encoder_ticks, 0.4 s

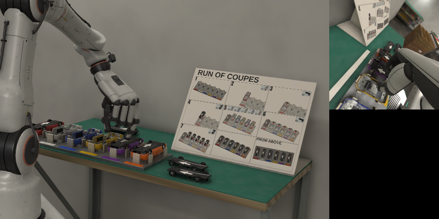R joints -43 6 108 -56 90 87, 470 245 66, -6 11 -99, 49 -86 -13, 32, tips 21 30 176, 21 104 178, 9 62 105, -14 57 94, -30 56 84. Torso joints 345. Base. Camera -261 -1224 497, 51 83 -21, 86 -51 5
1557,2115,3277,1406,3071,3040,32,21,30,176,21,104,178,9,62,105,-14,57,94,-30,56,84,345,0,0,2048

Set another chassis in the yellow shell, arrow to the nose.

1560,2115,3273,1412,3072,3032,32,21,28,176,21,104,178,9,62,105,-14,58,93,-30,55,84,346,0,0,2048
